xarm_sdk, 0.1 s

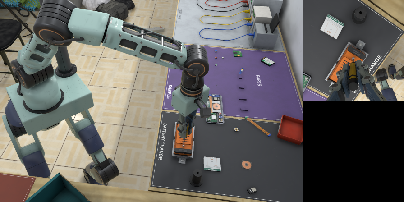R 472 325 114, 0 -1 -100, 10 -100 1, 13. Base. Camera 899 -98 856, -58 39 -72, 56 83 0
arm.set_servo_cartesian([472.3, 325.5, 114.0, 179.5, 0.1, 5.5])
arm.set_gripper_position(83)
base.move(0.0, 0.0, 0.0)

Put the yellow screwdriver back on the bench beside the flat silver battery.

arm.set_servo_cartesian([488.6, 321.3, 128.9, 179.5, 0.0, -1.2])
arm.set_gripper_position(0)
